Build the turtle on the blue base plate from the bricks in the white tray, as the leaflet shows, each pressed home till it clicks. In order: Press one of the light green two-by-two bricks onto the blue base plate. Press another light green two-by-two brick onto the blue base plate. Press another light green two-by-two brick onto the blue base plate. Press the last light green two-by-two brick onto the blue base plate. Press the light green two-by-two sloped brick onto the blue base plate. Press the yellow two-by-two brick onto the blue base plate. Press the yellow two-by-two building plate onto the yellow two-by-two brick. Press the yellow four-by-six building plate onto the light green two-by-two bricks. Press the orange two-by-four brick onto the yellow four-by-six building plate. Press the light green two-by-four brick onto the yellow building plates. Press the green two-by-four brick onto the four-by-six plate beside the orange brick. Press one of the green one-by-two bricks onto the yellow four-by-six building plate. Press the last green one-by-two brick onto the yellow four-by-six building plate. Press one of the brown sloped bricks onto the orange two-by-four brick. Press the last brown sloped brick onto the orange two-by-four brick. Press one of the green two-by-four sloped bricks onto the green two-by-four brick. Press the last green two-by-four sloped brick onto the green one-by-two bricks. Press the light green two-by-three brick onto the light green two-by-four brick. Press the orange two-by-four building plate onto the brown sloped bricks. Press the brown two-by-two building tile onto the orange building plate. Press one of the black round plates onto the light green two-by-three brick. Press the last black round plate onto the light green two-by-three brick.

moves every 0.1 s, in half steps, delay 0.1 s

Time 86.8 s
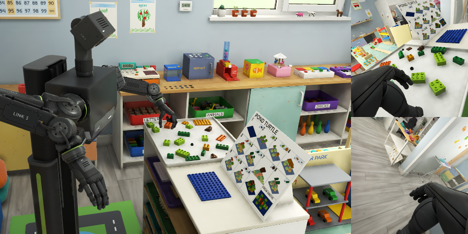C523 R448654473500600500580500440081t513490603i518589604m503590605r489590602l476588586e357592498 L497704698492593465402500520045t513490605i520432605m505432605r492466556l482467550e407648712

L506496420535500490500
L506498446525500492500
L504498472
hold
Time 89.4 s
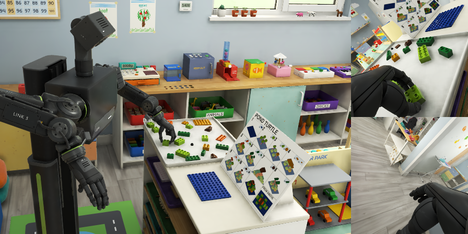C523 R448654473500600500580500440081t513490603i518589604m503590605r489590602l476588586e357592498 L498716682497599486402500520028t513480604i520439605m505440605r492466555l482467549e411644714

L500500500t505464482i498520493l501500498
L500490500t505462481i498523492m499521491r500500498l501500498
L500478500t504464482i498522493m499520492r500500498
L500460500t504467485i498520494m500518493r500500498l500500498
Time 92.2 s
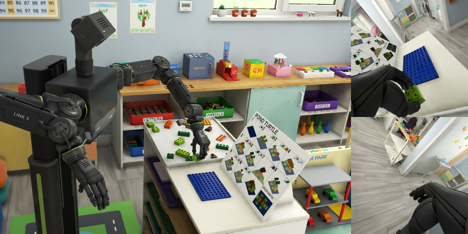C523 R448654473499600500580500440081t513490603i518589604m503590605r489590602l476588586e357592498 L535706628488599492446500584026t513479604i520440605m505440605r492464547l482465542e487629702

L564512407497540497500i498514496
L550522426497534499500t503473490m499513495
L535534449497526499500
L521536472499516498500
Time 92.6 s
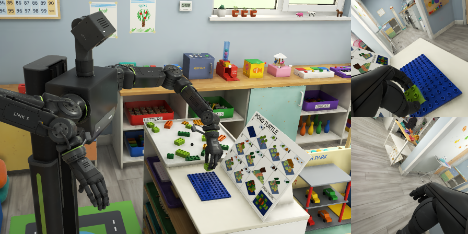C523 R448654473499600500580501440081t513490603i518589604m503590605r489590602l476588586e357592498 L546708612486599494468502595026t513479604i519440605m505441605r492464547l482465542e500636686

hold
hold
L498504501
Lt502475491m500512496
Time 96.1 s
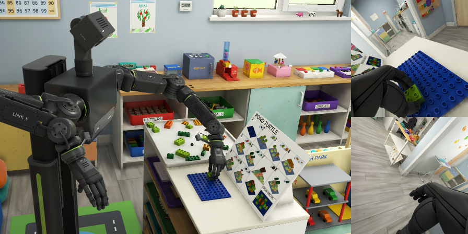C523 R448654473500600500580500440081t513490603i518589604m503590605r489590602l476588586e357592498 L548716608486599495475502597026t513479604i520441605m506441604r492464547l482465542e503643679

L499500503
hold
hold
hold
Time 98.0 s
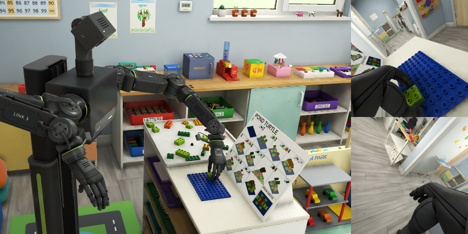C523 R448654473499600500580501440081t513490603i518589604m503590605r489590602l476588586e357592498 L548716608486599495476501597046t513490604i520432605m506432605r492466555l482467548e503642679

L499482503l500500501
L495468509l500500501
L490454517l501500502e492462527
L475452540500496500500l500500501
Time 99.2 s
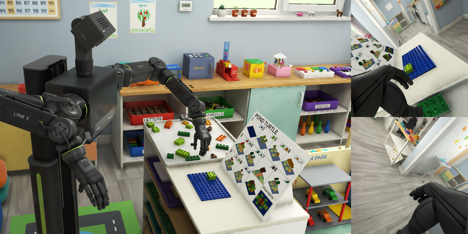C523 R448654473499600500580501440081t513490603i518589604m503590605r489590602l476588586e357592498 L535705643490599493452502588045t513490604i520432605m506432605r492466555l482467550e479632707

L493500621503454497500
L500500612503454497500
L507500607505454496500
L513500601506452498500
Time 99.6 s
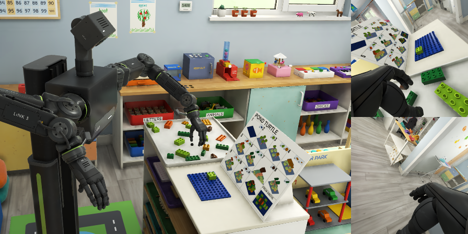C523 R448654473499600500580501440081t513490603i518589604m503590605r489590602l476588586e357592498 L534704663494600492431501572045t513490604i520432605m506432605r492466555l482467550e464630715

L518500592506452498500
L522500586506452498500
L525500583506452498500
L528500579506452498500
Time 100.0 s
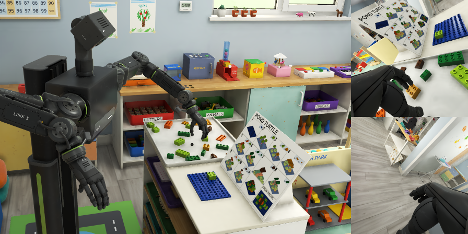C523 R448654473499600500580500440081t513490603i518589604m503590605r489590602l476588586e357592498 L537704679497600494413500550045t513490604i520432605m506432605r492466555l482467550e458628718

L528500575506454498500
L529500570506454498500
L531500567506454498500
L533500564506452500500
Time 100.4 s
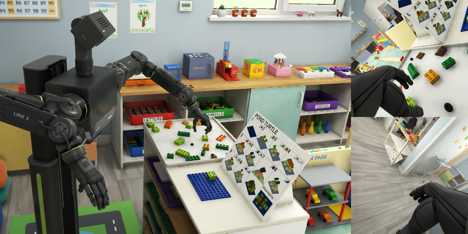C523 R448654473499600500580500440081t513490603i518589604m503590605r489590602l476588586e357592498 L542704692499600496403500524045t513490604i520432605m506432605r492466555l482467550e456628718

L535500559506454500500
L528500547506462500500
L518500527
L506500510504490498500
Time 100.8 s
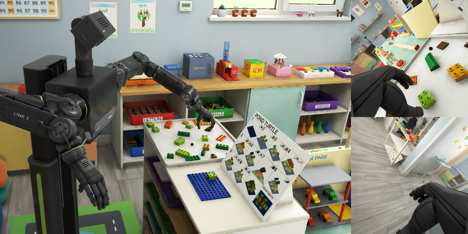C523 R448654473499600500580500440081t513490603i518589604m503590605r489590602l476588586e357592498 L547704702500600499400500500045t513490604i520432605m506432605r492466555l482467550e458628718

hold
hold
hold
L499524487
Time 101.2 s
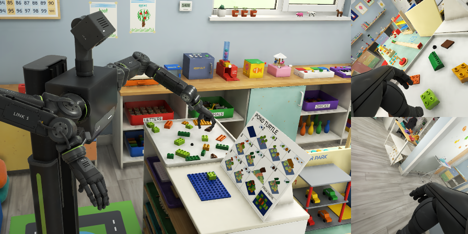C523 R448654473499600500580500440081t513490603i518589604m503590605r489590602l476588586e357592498 L548704702500600500400500497045t513490604i520432605m506432605r492466555l482467550e459628717

L500544478
L500558478501500502500
L501554487
L500548494
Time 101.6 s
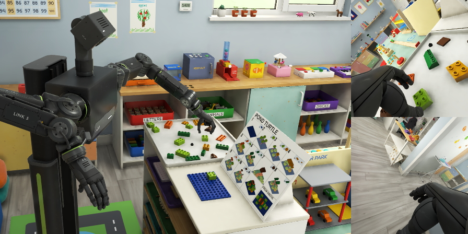C523 R448654473499600500580500440081t513490603i518589604m503590605r489590602l476588586e357592498 L548709700500600500400500497045t513490604i520432605m506432605r492466555l482467550e462629716

L499538498
L497524499
L497512499
hold
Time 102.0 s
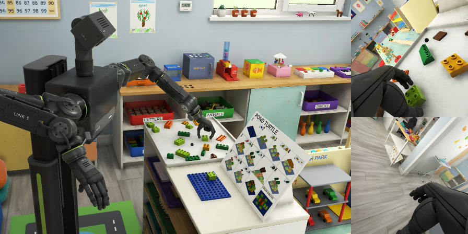C523 R448654473499600500580500440081t513490603i518589604m503590605r489590602l476588586e357592498 L548716699499600500400499497045t513490604i520432605m506432605r492466555l482467550e465631715

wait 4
L499502498
hold
hold
hold
Lt499497500i500503500m500502500
Lt499491500i500509500m500508500
Lt500498500i500503500m500504500
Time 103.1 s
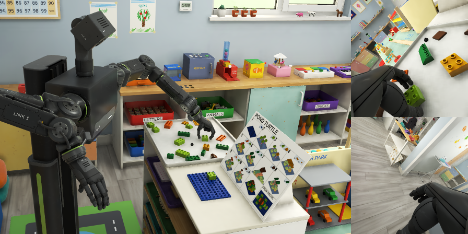C523 R448654473499600500580500440081t513490603i518589604m503590605r489590602l476588586e357592498 L548716699500600500400500497044t513489604i520432605m506432605r492466555l482467550e465631715

Lt501488498i499505499m499505499r500500499l500500499
Lt500499500i500502500m500501500r499500500l501500500
Lt500497500i500504500m500504500
Lt500504501i500498501r500500501
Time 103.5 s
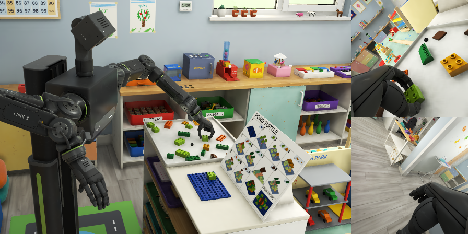C523 R448654473499600500580500440081t513490603i518589604m503590605r489590602l476588586e357592498 L548716699500600500400500497030t513481604i520438605m505438604r492466555l482467550e465631715

Lm500504500
Lt501487497i499506499m500504499r500500499
Lt503470490i499516496m499511496r500500497l500500498
Lt505459481i498522493m499518492
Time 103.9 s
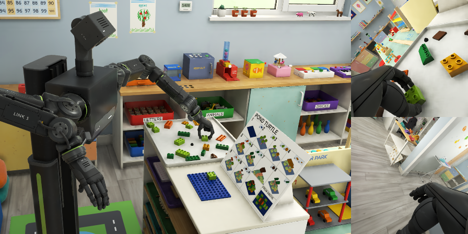C523 R448654473499600500580500440081t513490603i518589604m503590605r489590602l476588586e357592498 L548716699500600500400500497030t513482604i520439605m505441605r492466556l482467550e465631715

Lm499520491l500500498
L499498498t504462481i497523492m499522490r500500498l501500498
L499488498t504463482i497522492m499521490r500500498
L497476499t503467486i498519494m500517493r500500498l500500498
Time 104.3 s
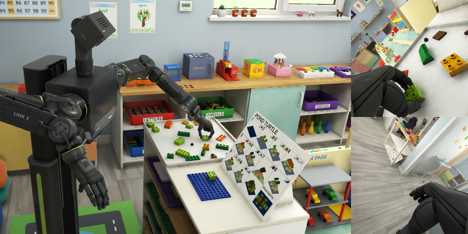C523 R448654473499600500580500440081t513490603i518589604m503590605r489590602l476588586e357592498 L548716699500600500400500497025t513479604i520441605m505441605r492466553l482467547e465631715

L497460499t502473490i500515496m501513495r500500498l500500498
L497450499t501477492i500513497m501511496r500500498
L498460501t500481494i499510497m500509497r500500498l500499498
L499478498t500484496i499509498m500507498r500499498
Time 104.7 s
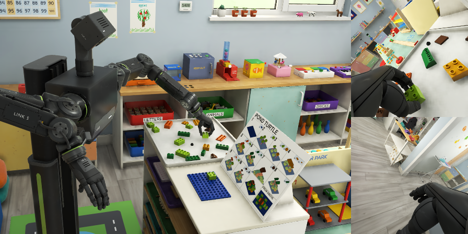C523 R448654473499600500580500440081t513490603i518589604m503590605r489590602l476588586e357592498 L548710699500600500400500497026t513480604i520441605m505441605r492466550l482467545e462630716

Lt500487497i499507498m499506498
Li500506499m499507498r500499499l500499499
Lt501484496i499507498m499508497
Lt502477493i499510498m500511496r500499499
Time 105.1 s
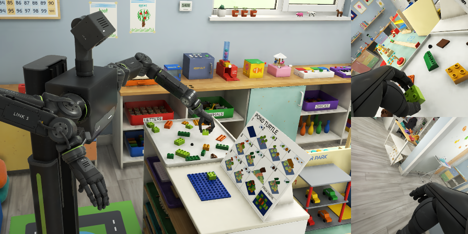C523 R448654473499600500580500440081t513490603i518589604m503590605r489590602l476588586e357592498 L548708699500600500400500497027t512481604i520441605m505441605r492465548l482466544e461629717

L494498491500504500500t503469489i498515496m500515494
L486496476500510500500t503468487i498516495m500516493
L477494453500518500500t503468487i498517495m499517493r499499499
L468494431500526500500t503470489i499515496m499516494
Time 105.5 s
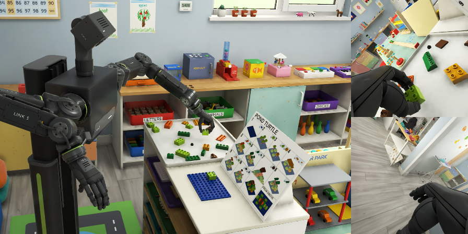C523 R448654473499600500580500440081t513490603i518589604m503590605r489590602l476588586e357592498 L547707698500600500400500499026t512480604i519442605m506442605r492465547l482465543e461629717

L463496409500532500500t503473490i499514496m499514494
L459498394500538500500t502477493i499512497m499511497
L461500382498542501500t502482495i499509498m499508498
L462502375498544501500t501486496i499507498m499507498
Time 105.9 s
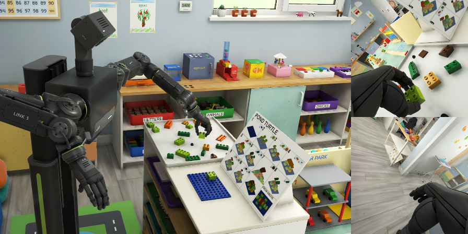C523 R448654473499600500580500440081t513490603i518589604m503590605r489590602l476588586e357592498 L542706684500600501401500516026t512480604i520442605m506442605r491464547l482465543e459629717

L470502372498544501500t501489498i499506499m500506499
L475502370500544500500t501491498i499505499m500505498
L484502370500544500500t502486497i499507498m500508497
L490504368500544500500t502480495i499509498m500510496e564514472
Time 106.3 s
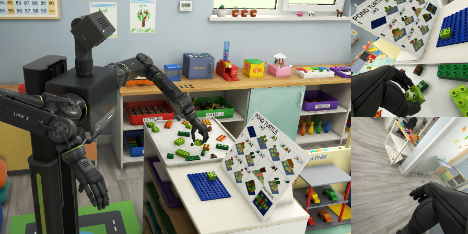C523 R448654473499600500580500440081t513490603i518589604m503590605r489590602l476588586e357592498 L536706663500600501408500540027t512481605i520441605m505441605r491464547l482465543e464630716

L497502370497544499500t502476493i499511497m499512496e573514462
L504502371497544499500t503473491i499512497m499513495e580514452
L513500372497544499500e583514445
L519500371500544500500t502475492e587512437
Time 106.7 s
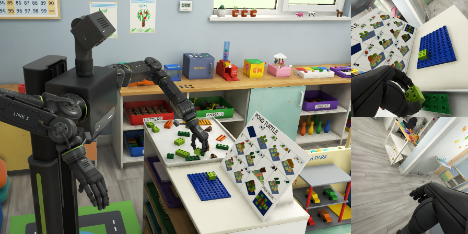C523 R448654473499600500580500440081t513490603i518589604m503590605r489590602l476588586e357592498 L536706641500600501422500562026t513480605i520442605m505442605r491464547l482465543e476633710

L526500373500544500500t502476492m500512495e590508425
L533500374499544498500t502477493i499511497m500511496
L541502378499542498500t502479494i499510498m500510497
L546504380499542498500t501481495i499509498
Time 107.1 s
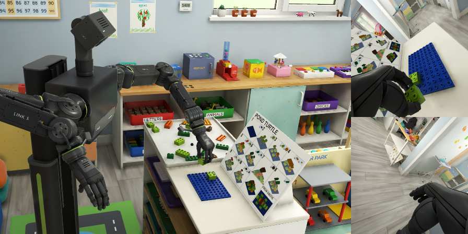C523 R448654473499600500580500440081t513490603i518589604m503590605r489590602l476588586e357592498 L539706622500600501438499579026t513480605i520442605m505442605r491464547l482465543e491635697

L547508388499540498500t501483495i499508498m499508497
L548514401497538499500t501485496i499507498m499507497
L541524421497532499500t501486497m500506498
L530536447497524499500t501484496i499508498m500508497
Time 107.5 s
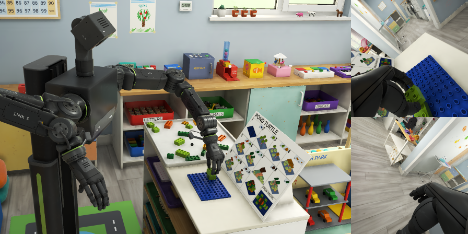C523 R448654473499600500580501440081t513490603i518589604m503590605r489590602l476588586e357592498 L548707600500600501462499592027t513481604i520441605m505442605r491464547l482465543e503638680

L516536470499516498500t502477493i499511497m500512496
L506526489t502474491i499512496m499513495
Lt502473491i498513496
Li498512497
